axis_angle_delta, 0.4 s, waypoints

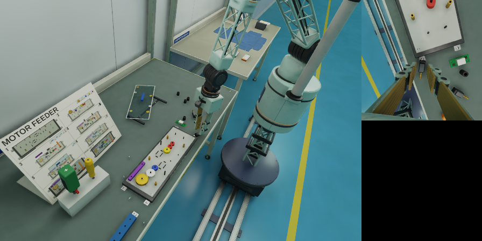R 348 536 858, 0 1 -100, 90 -43 0, 32. Base. Camera 113 1393 1705, 28 -68 -68, -86 -49 13

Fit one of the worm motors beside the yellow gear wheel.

position: 0.1 0.0 -2.6; rotation: -0.93 0.21 0.31 0.9
base: 0.0 0.0 0.0
